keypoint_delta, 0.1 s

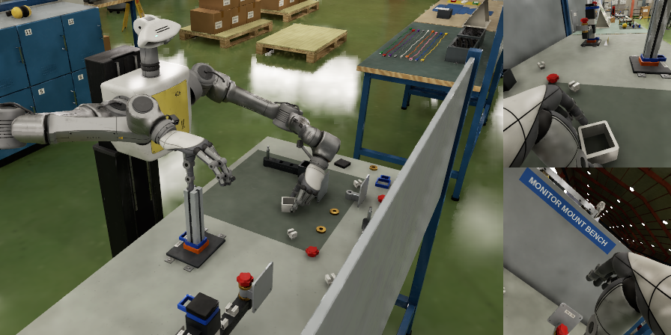R -95 595 972, 36 89 -28, 77 -45 -45, 104, tips 9 -10 133, 25 112 135, 6 113 135, -11 113 131. L 151 912 1359, -50 87 2, 2 -1 100, 40, tips 12 -12 134, 16 -89 135, 7 -47 80, -11 -43 71. Base. Camera 940, 1 50 87, 100 -1 0

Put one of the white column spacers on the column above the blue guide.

R500500500t500500500i500500500m500500500r500500500 L500500500500500495500500504t500497500i500505500m500500500r500499500
